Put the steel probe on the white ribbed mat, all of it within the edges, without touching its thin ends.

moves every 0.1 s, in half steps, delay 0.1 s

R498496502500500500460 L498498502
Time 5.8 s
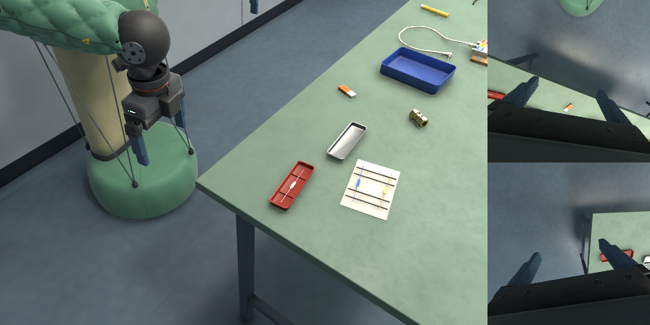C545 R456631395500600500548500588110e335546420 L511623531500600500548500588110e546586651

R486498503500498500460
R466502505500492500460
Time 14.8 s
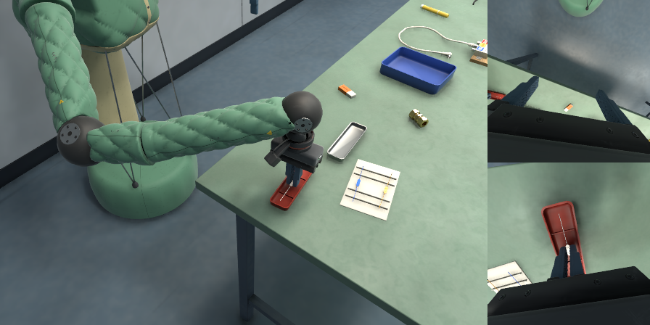C545 R525682415500600500415500553006e401653425 L511623531500600500548500588110e546586651

R557442500500496500500e577460519
R587460498500494500500
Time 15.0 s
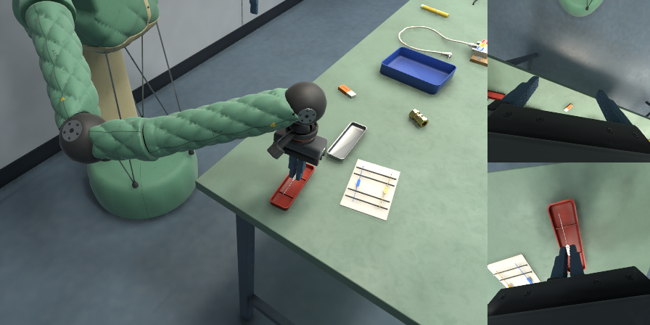C545 R527676415500600500415500553006e404650425 L511623531500600500548500588110e546586651

R608480500500494500500
R610494500498494500500
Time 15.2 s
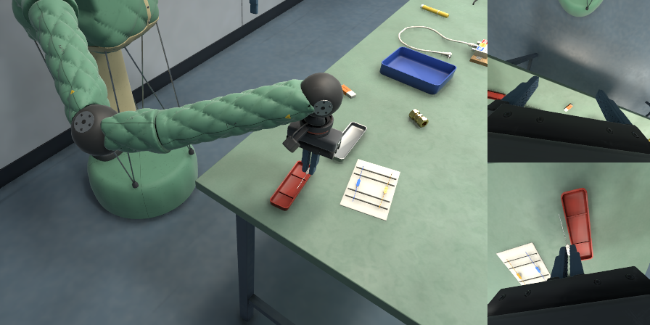C545 R536672415500600501414500551006e414645428 L511623531500600500548500588110e546586651

R612502499498492500500
R608506498498492498500
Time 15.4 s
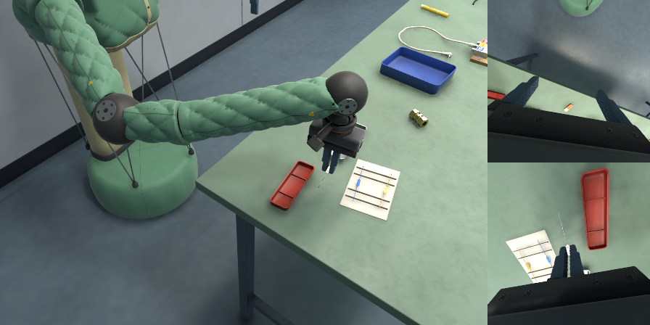C545 R548672414499600501413499549006e425641433 L511623531500600500548500588110e546586651

R592508500
R576510501498496498500
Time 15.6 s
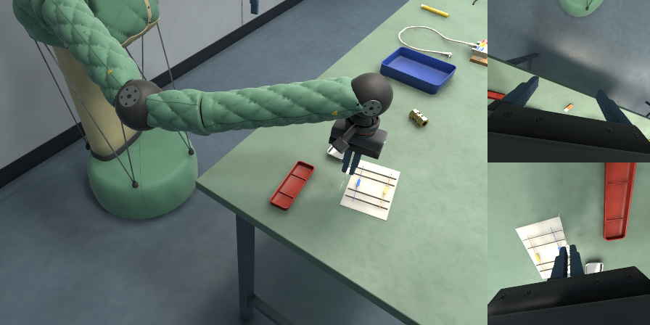C545 R560672414499600501411499546006e437636440 L511623531500600500548500588110e546586651

R551508500
R531508502498498498500
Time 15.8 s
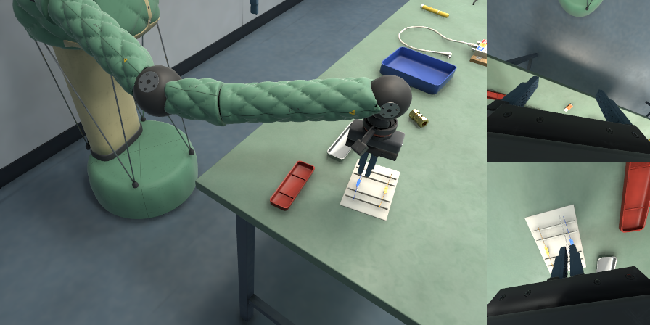C545 R568674413499600501411499545006e446632447 L511623531500600500548500588110e546586651

R513504502
R502500502500498498500 L496496499
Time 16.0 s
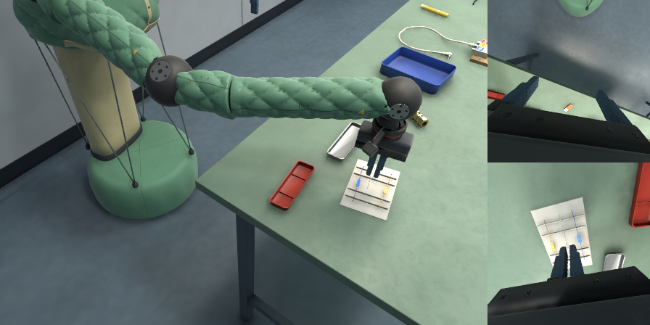C545 R572675413499600500411499545006e451629451 L511623532500600500548500588110e546586651

R498498500
hold
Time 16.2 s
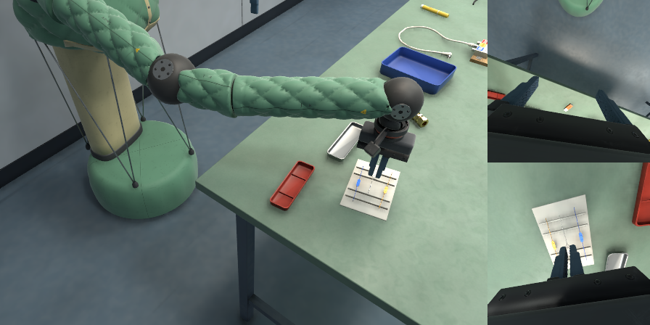C545 R573675414500600500410500544006e452629452 L511623532500600500548500588110e546586651

hold
L498498502
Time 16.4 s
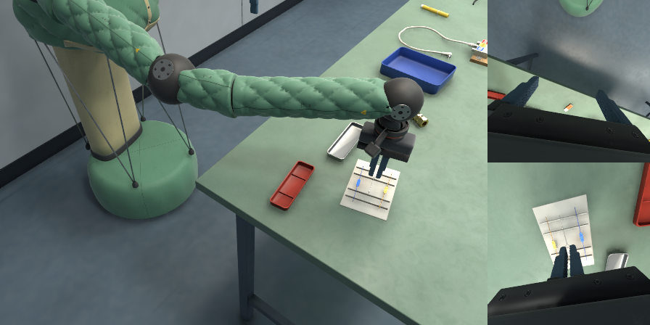C545 R573675414500600500410500544006e452629452 L511623531500600500548500588110e546586651

R496498503
R498508502
R499522504
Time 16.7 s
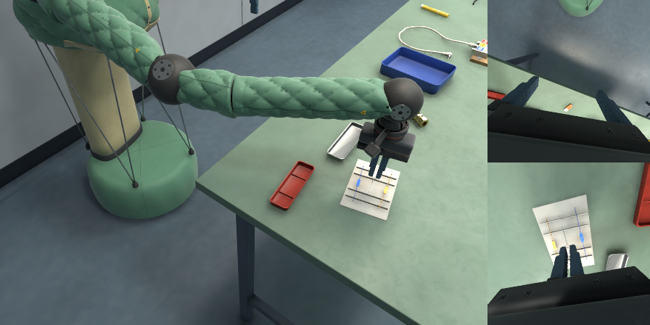C545 R573675414500600500410500544006e452629452 L511623532500600500548500588110e546586651

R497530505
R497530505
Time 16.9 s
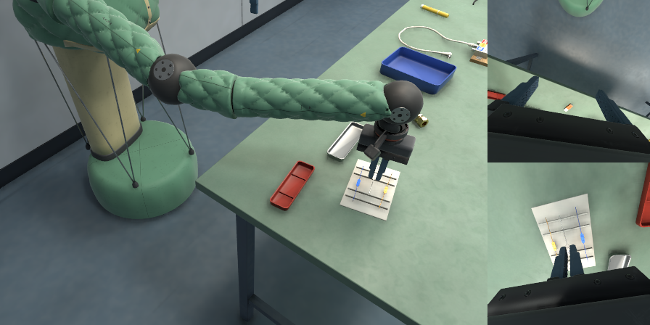C545 R573678414500600500410500544006e452630453 L511623532500600500548500588110e546586651

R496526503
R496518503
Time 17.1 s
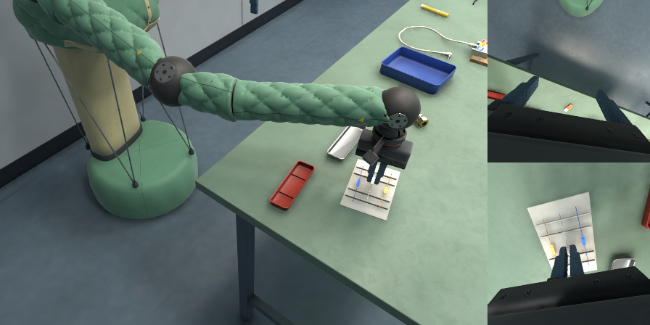C545 R573682414500600500410500544006e452632453 L511623532500600500548500588110e546586651

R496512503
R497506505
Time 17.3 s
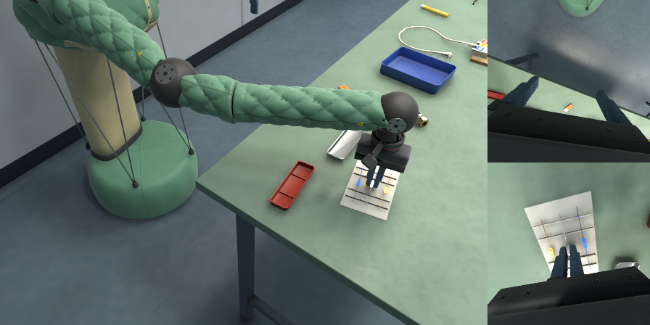C545 R573684414500600500410500544007e452633453 L511623532500600500548500588110e546586651

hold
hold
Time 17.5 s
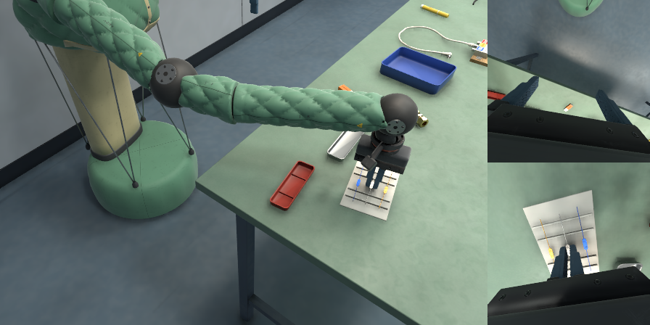C545 R573685414500600500410500544007e452633454 L511623532500600500548500588110e546586651

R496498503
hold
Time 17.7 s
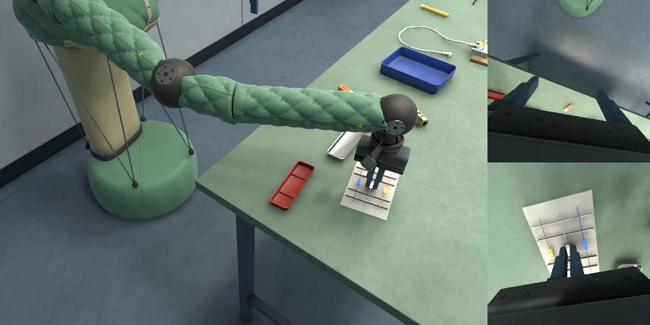C545 R573685414500600500410500544006e452633454 L511623532500600500548500588110e546586651

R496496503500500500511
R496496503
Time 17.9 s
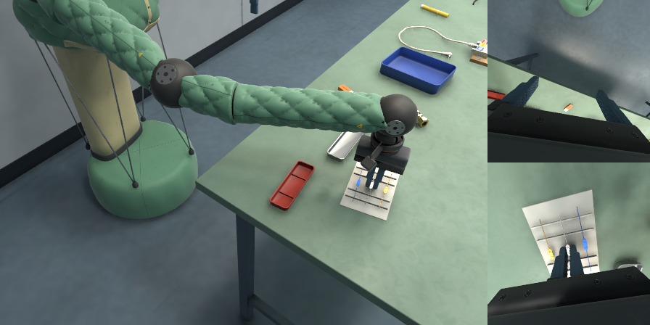C545 R573685414500600500410500544006e452633454 L511623532500600500548500588110e546586651

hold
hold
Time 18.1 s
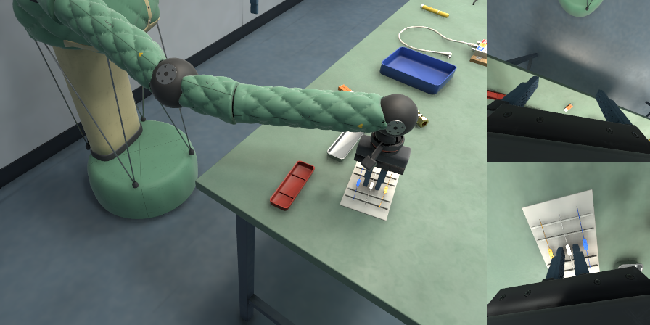C545 R574685414500600500410500544017e452633454 L511623532500600500548500588110e546586651

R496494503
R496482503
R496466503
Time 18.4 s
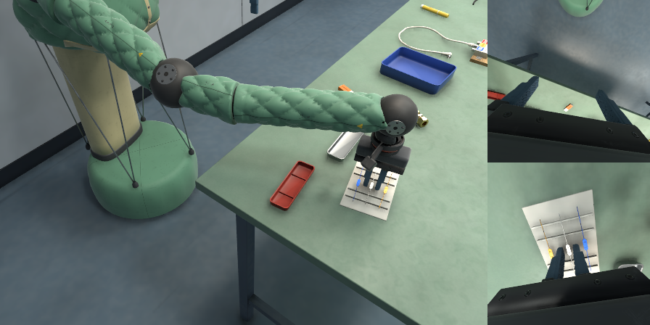C545 R574685414500600500410500544017e452633454 L511623532500600500548500588110e546586651

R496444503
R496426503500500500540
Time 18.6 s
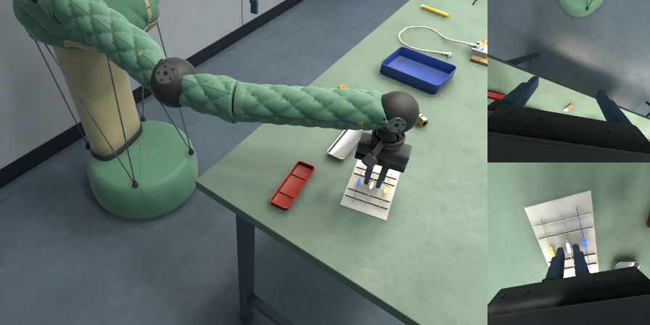C545 R574683414500600500410500544017e452632453 L511623532500600500548500588110e546586651

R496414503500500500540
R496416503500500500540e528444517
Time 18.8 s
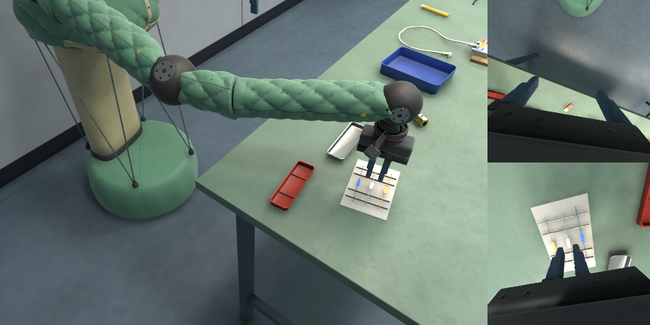C545 R574673414500600500410500544036e452627452 L511623532500600500548500588110e546586651

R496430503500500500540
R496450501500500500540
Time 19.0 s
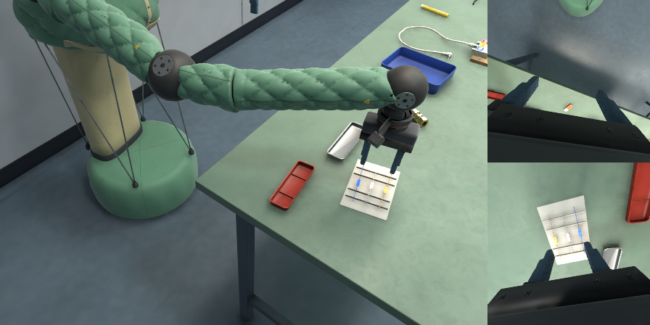C545 R574667414500600500410500544066e452625451 L511623532500600500548500588110e546586651

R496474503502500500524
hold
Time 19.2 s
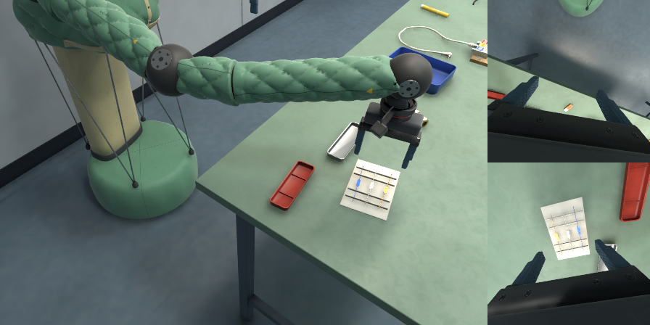C545 R573661414500600500410500544106e452622451 L511623532500600500548500588110e546586651

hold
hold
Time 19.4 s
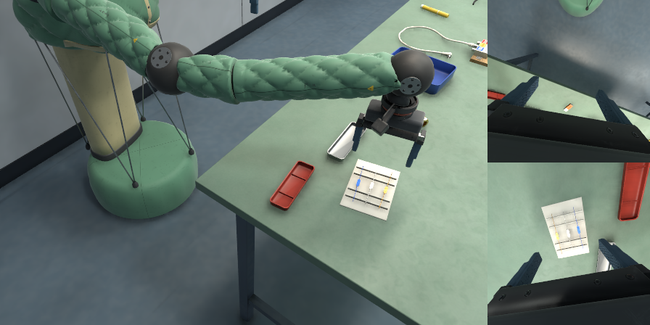C545 R573660414500600500410500544110e452622451 L511623532500600500548500588110e546586651

hold
hold
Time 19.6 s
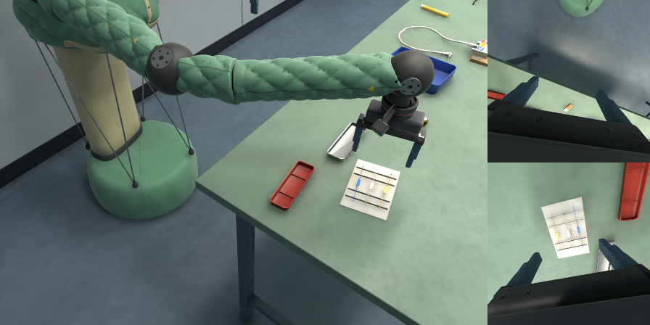C545 R574660414500600500410500544110e452622451 L511623532500600500548500588110e546586651

hold
hold
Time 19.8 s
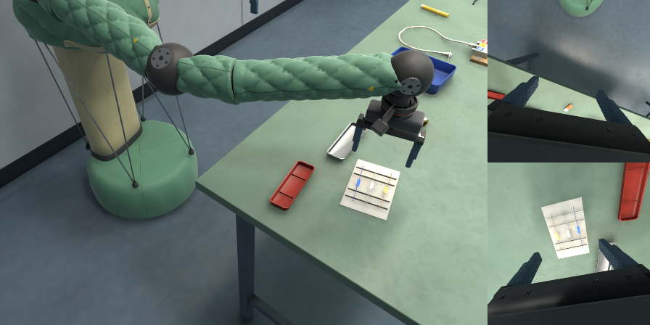C545 R573660414500600500410500544110e452622451 L511623532500600500548500588110e546586651

hold
hold
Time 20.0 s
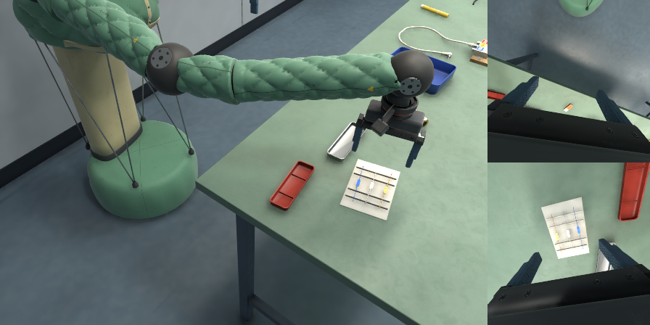C545 R573660414500600500410500544110e452622451 L511623532500600500548500588110e546586651

hold
hold
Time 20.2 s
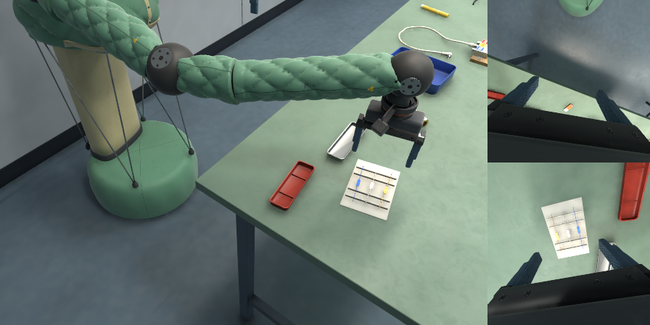C545 R573660414500600500410500544110e452622451 L511623532500600500548500588110e546586651

done
